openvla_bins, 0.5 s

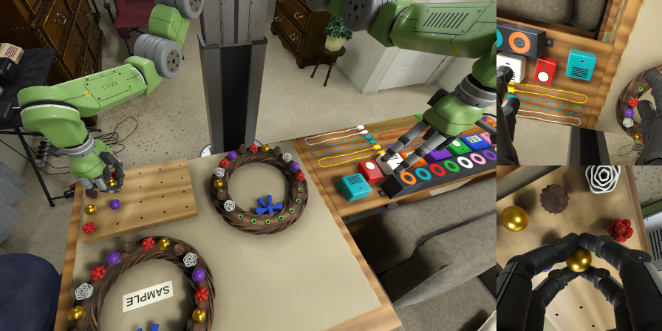R -372 49 606, -6 59 81, 9 -80 59, 0, tips 19 -6 147, 18 6 147, -18 6 147, -18 -7 147. L 382 -32 510, -6 58 81, -88 36 -32, 126, tips 18 74 147, 18 -74 147, -18 -74 147, -18 74 147. Base. Camera 627, 6 -59 -81

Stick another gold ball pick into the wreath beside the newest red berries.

178 100 92 128 128 128 0 128 128 128 128 128 128 128 128 128 128 128 128 128 128 128 128 128 128 255 128 128 128 128 128 128 128 128 128 128 128 128 128 128 128
